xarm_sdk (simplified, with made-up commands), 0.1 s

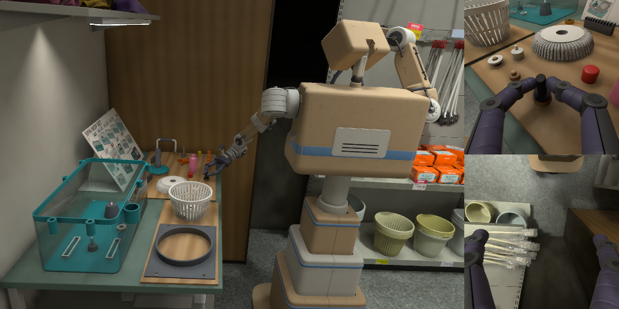R 390 -119 474, 0 0 -100, 0 100 0, 126, tips 0 -74 146, 0 74 147. L 280 511 44, -69 66 -31, 70 71 -5, 9, tips 0 13 146, 0 -13 147. Base. Camera -1153 518 711, 93 -8 -37, -5 -100 7
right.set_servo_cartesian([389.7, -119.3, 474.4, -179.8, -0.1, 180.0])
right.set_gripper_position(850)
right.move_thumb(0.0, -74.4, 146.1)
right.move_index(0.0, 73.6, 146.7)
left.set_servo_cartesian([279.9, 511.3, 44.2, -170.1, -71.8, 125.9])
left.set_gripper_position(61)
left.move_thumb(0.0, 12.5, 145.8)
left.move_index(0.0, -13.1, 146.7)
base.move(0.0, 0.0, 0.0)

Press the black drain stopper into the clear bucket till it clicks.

right.set_servo_cartesian([389.6, -119.3, 474.5, -179.9, -0.2, 180.0])
left.set_servo_cartesian([279.9, 511.4, 44.1, -170.1, -71.8, 125.9])
left.set_gripper_position(103)
left.move_thumb(0.0, 16.5, 145.9)
left.move_index(0.0, -17.1, 146.8)
base.move(-0.1, 0.0, 0.0)
